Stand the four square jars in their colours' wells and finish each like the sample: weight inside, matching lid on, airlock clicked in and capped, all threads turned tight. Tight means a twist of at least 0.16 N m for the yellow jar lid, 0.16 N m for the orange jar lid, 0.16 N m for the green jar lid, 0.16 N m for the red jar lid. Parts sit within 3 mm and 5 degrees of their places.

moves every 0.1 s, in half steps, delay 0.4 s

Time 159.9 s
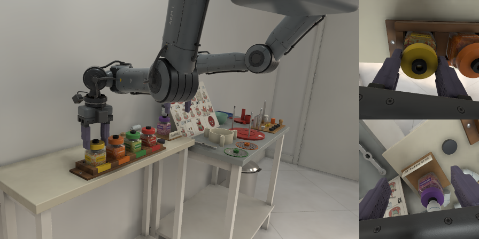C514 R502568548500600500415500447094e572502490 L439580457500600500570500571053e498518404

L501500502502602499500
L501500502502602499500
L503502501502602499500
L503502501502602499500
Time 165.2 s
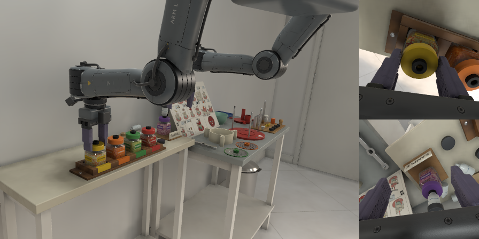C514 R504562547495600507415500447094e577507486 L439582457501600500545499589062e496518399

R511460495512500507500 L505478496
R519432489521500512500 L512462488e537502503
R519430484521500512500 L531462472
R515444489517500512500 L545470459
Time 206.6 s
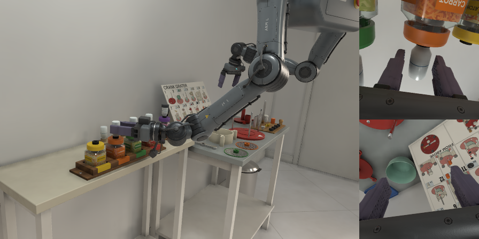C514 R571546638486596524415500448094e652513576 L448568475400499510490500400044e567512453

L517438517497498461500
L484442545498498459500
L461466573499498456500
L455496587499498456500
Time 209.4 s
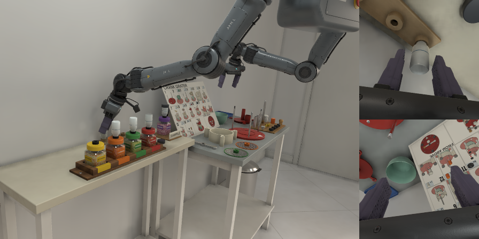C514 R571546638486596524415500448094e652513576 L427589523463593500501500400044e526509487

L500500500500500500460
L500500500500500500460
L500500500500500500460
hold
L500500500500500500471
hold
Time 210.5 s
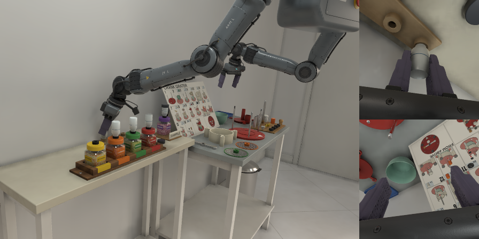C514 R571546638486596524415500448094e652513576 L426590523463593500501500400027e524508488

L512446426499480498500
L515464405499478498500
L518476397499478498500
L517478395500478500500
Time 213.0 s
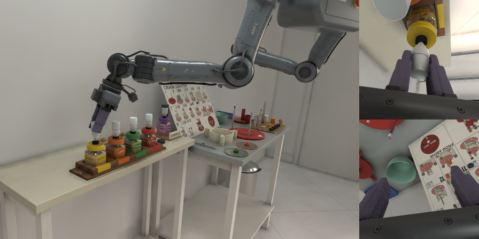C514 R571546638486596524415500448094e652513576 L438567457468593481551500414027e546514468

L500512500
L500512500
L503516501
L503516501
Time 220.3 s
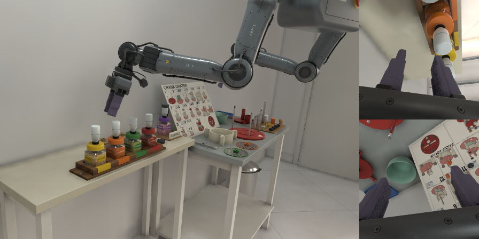C514 R571546638486596524415500448094e652513576 L444559484472595485545499411041e547516473

L496590535504508494500
L491588518504506494500
L488578508503506496500
L489562501502504499500
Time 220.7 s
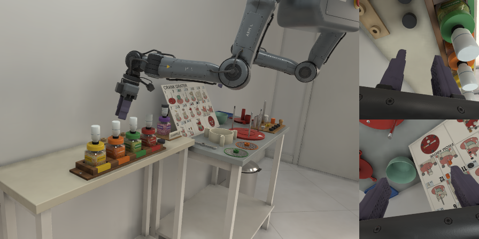C514 R571546638486596524415500448094e652513576 L449569503476596489540499408041e546516477

L495542498502502499500
L497518499
hold
hold
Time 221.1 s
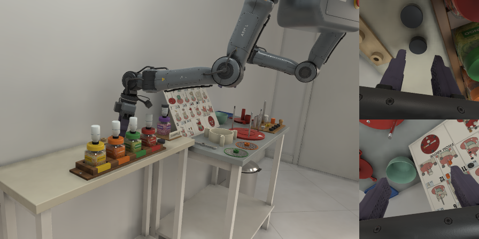C514 R571546638486596524415500448094e652513576 L447588508480598492536499407041e541515483

hold
L496516497
L494530496e482494500
L493530499
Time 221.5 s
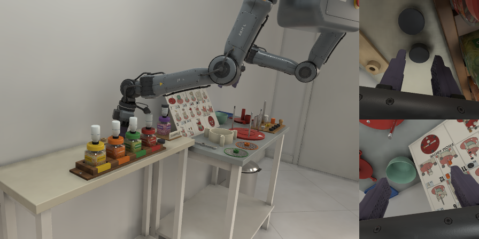C514 R571546638486596524415500448094e652513576 L446593508480598493535500406041e539515484

L495522498
L498512501
L500504500
hold
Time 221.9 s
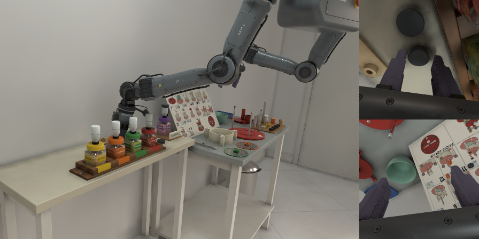C514 R571546638486596524415500448094e652513576 L446596508480598493535500406041e537514484

hold
L500500500500500500460
hold
hold
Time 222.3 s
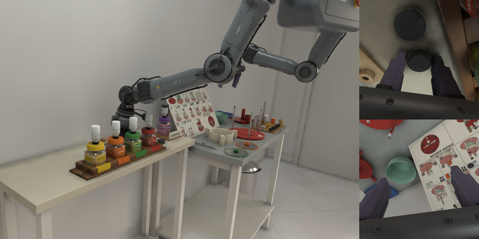C514 R571546638486596524415500448094e652513576 L445600508480598493535500406041e535513485

hold
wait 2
L500496500
L500490500
L499468498
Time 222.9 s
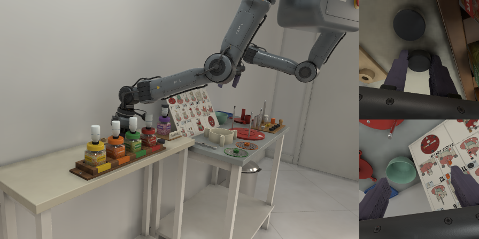C514 R571546638486596524415500448094e652513576 L445600507480598493535500406034e536513485

L501438497
L501412493
L504400485
L504398471
L507404457
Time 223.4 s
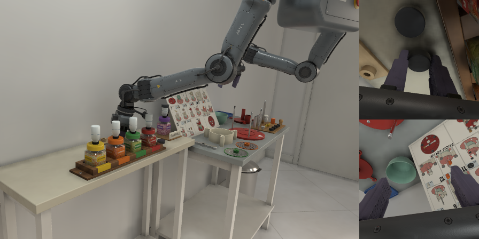C514 R571546638486596524415500448094e652513576 L445598507480598493535500406034e537514484

L511418438
L515438418
L517456408
L516470406
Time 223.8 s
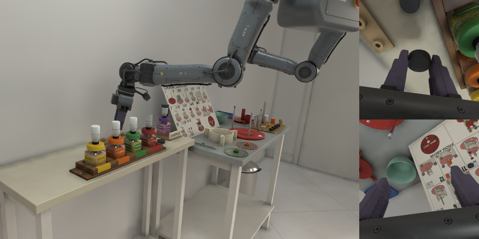C514 R571546638486596523415500448094e652513576 L445578505480598493535500406034e543516481

L513490423
L508514452
L504520476
L502510490
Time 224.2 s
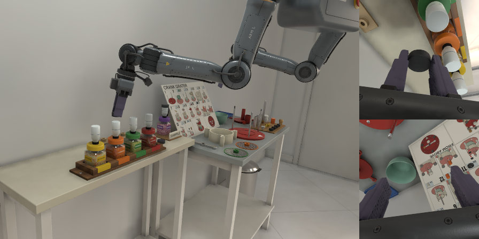C514 R571546638486596523415500448094e652513576 L448560487480598493535500406034e548517481

L499502498
hold
L500500500
hold
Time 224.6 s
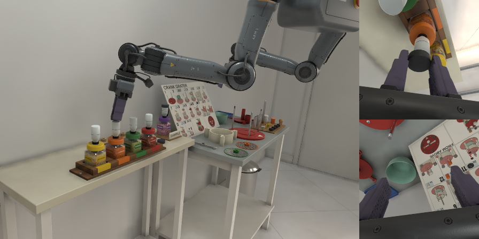C514 R571546638486596523415500448094e652513575 L450561475480598493535500406034e551517481

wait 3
L500504500
L502508499
L502510499
L500510500
L500510500
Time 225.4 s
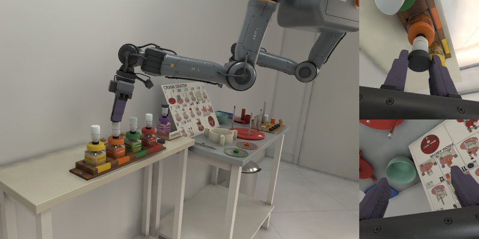C514 R571546638486596524415500448094e652513576 L450561475480598493535500406034e551517480

L500510500
hold
L500502500
hold
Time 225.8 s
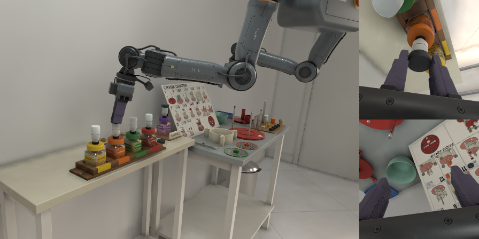C514 R571546638486596524415500448094e652513576 L450563475480598493535500406034e551517480

hold
L500502500500500500510
hold
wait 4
L502494499
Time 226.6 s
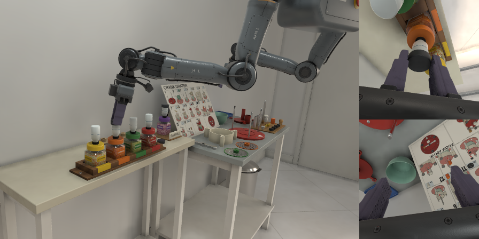C514 R571546638486596524415500448094e652513576 L450565475480598493535500406034e551517480

L503484501
L509464509500504500500
L517440523500510500500
L525444548500514500500
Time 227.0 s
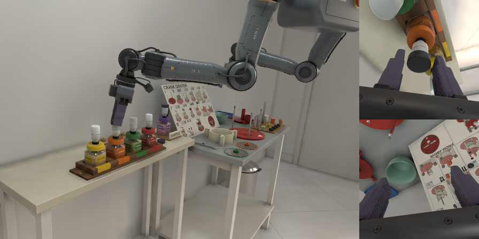C514 R571546638486596524415500448094e652513576 L450565475480598493535500406044e551517480

L527474578501518497500
L527506596501518497500
L524526599500518500500
L522538595500518500500
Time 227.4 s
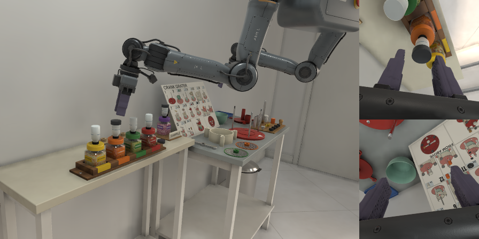C514 R571546638486596524415500448094e652513576 L453555478480598494530500405044e553518482

L522544594500518500500
L517546594502520499500
L516552592502520499500
L513562584500518500500
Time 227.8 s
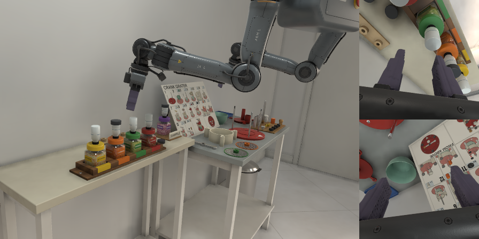C514 R571546638486596524415500448094e652513576 L459557499480598496516500401044e557518484

L508574574500518500500
L501580559503518501500e469496499
L493584543503518501500e467494500
L489576525501514502500
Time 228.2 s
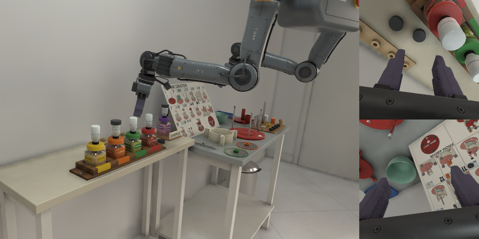C514 R571546638486596524415500448094e652513576 L463568520480598499502500400044e556518482

L491560513501510502500
L493540503
L496518500502502499500
hold
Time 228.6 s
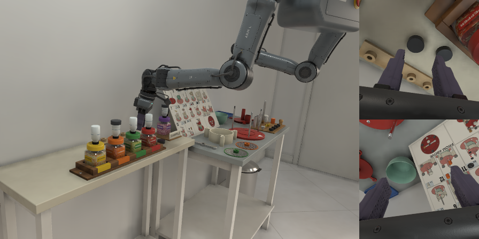C514 R571546638486596524415500448094e652513576 L463584531480598502490500401044e549517482

hold
hold
L496516502500500500497
L493530503
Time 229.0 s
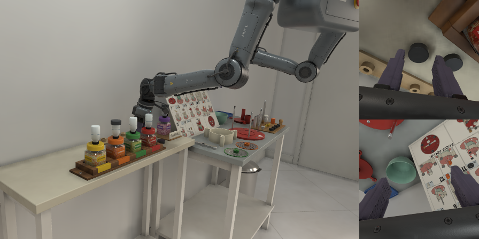C514 R571546638486596524415500448094e652513576 L461593532480598503485500401044e545516483

L494528501
L495522498
L497512499
hold
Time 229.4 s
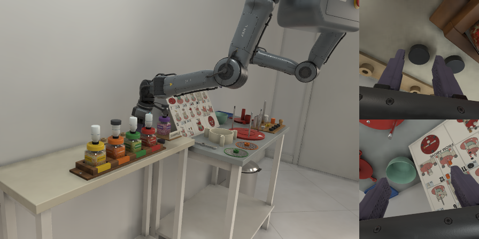C514 R571546638486596523415500448094e652513576 L461596533480598503485500401044e545516483

hold
hold
hold
hold
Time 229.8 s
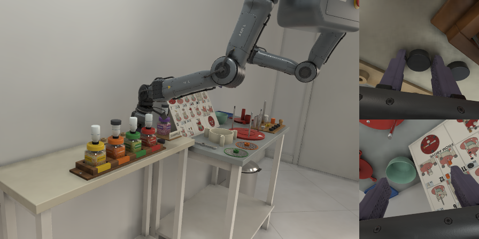C514 R571546638486596524415500448094e652513576 L460600533480598503485500401041e542516484

L500500500500500500460
hold
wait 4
L498496501
L498490501
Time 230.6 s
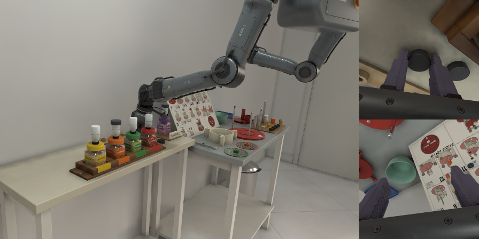C514 R571546638486596524415500448094e652513576 L460600533480598503485500401035e543516484

L500470500500498500500
L502440499500494500500
L503414496500490500500
L503402492500486500500
L508398485499486498500
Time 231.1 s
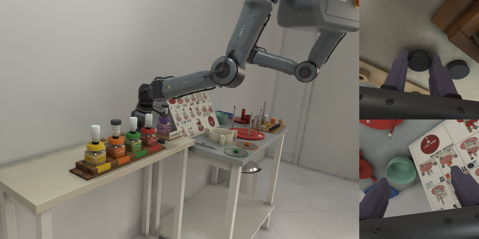C514 R571546638486596524415500448094e652513576 L460599533479598503485500401034e543516484

L513396481499486498500
L522408466497486499500
L535424446497486499500
L543450431500486500500
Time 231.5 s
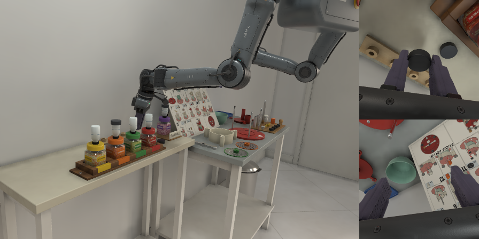C514 R571546638486596523415500448094e652513576 L460584532479598503491501400034e548517483

L548476427500486500500
L541500437499490498500
L527520459500494500500
L513524481500496500500
